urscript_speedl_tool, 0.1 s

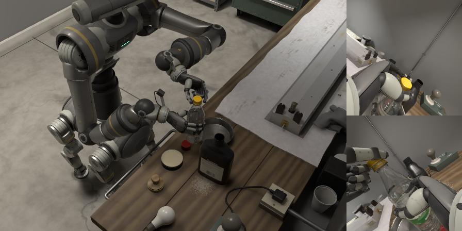R 104 945 865, 91 20 37, 38 2 -93, 46, tips 12 13 105, 17 71 106, 4 71 105, -10 74 102, -24 79 90. L 93 842 852, 9 31 -95, -100 0 -10, 20, tips 13 -17 104, 13 -62 105, 5 -36 62, -8 -34 56, -18 -33 50. Camera 1106, 1 73 68, 100 -1 0

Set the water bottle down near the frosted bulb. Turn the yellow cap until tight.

speedl(in_tool([0.000, 0.000, 0.000, 0.00, 0.00, 0.00]), a=5) # right
rq_move(158) # right
set_thumb([0.000, 0.000, 0.000]) # right
set_index([0.000, 0.000, 0.000]) # right
set_middle([0.000, 0.000, 0.000]) # right
set_ring([0.000, 0.000, 0.000]) # right
set_little([0.000, 0.000, 0.000]) # right
speedl(in_tool([0.000, 0.000, 0.000, 0.00, 0.00, 0.00]), a=5) # left
rq_move(209) # left
set_thumb([0.000, 0.000, 0.000]) # left
set_index([0.000, 0.010, 0.000]) # left
set_middle([0.000, 0.000, 0.000]) # left
set_ring([0.000, 0.000, 0.000]) # left
set_little([0.000, 0.000, 0.000]) # left
